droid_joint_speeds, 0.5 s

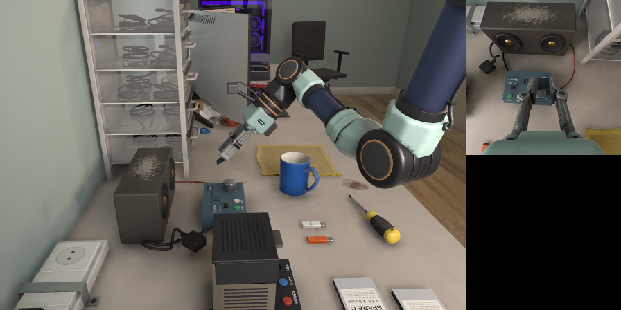R joints -17 7 103 41 -93 -63, 363 270 143, 1 68 -73, 100 -1 0, 23. Torso joints 287. Base. Camera -413 362 477, 91 -13 -40, -14 -99 0

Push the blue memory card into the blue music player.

[-0.56, 0.26, -0.09, -1.00, -0.30, 0.49, 1.00, 0.000, 0.000, 0.000, 0.000]
